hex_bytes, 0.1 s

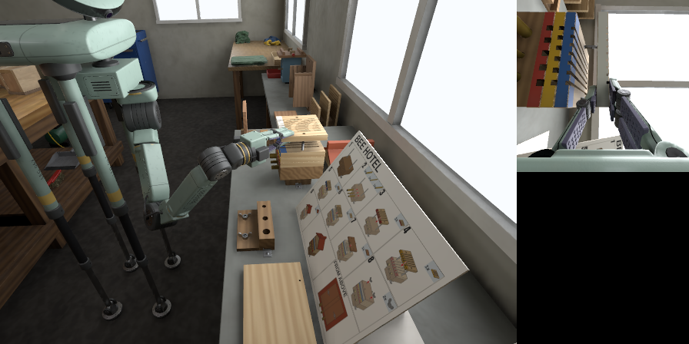R 73 367 734, 79 0 61, 0 -100 0, 17. Base. Camera 568, -1 56 83, 100 2 0

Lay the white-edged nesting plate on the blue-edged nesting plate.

800800800800800800FF9800800800
